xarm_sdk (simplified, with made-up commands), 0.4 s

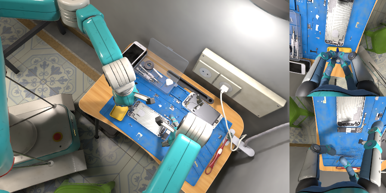R 640 -271 80, 0 0 -100, 99 -14 0, 16, tips 0 -15 111, 93 0 111, 0 14 111, -95 0 110. L 523 -90 93, 8 -5 -100, 5 -100 6, 3, tips 0 8 123, 8 0 123, 0 -8 123, -9 0 123. Base. Camera 474 -329 785, 15 33 -93, 95 -30 5
right.set_servo_cartesian([640.3, -271.5, 80.4, -179.8, -0.2, 81.8])
right.set_gripper_position(105)
right.move_thumb(0.0, -14.6, 111.3)
right.move_index(93.0, 0.0, 111.4)
right.move_middle(0.0, 14.5, 110.8)
right.move_ring(-95.1, 0.0, 109.6)
left.set_servo_cartesian([523.1, -89.6, 93.3, 176.8, -4.3, 3.2])
left.set_gripper_position(22)
left.move_thumb(0.0, 8.3, 122.6)
left.move_index(8.3, 0.0, 122.8)
left.move_middle(0.0, -8.3, 122.9)
left.move_ring(-9.5, 0.0, 123.4)
base.move(0.0, 0.0, 0.0)

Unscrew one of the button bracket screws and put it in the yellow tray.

right.set_servo_cartesian([640.4, -271.3, 80.3, -179.8, -0.2, 81.8])
right.set_gripper_position(106)
right.move_index(96.1, 0.0, 107.7)
right.move_middle(0.0, 14.7, 111.0)
right.move_ring(-96.5, 0.0, 108.3)
left.set_servo_cartesian([522.5, -92.8, 92.8, 174.6, 0.6, 58.6])
left.set_gripper_position(0)
left.move_thumb(1.0, -2.6, 116.7)
left.move_index(-8.6, 3.0, 112.9)
left.move_middle(2.0, 7.4, 113.1)
left.move_ring(8.4, 3.0, 112.5)
